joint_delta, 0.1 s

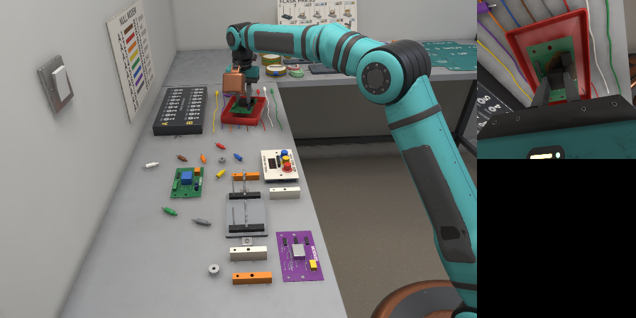R joints 33 33 64 0 83 -130, 829 -505 857, 0 0 -100, -99 -12 0, 27. Base. Camera 422 576 1372, 31 -77 -56, -94 -35 -4

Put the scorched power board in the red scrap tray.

R500502520500478498490 B500500500
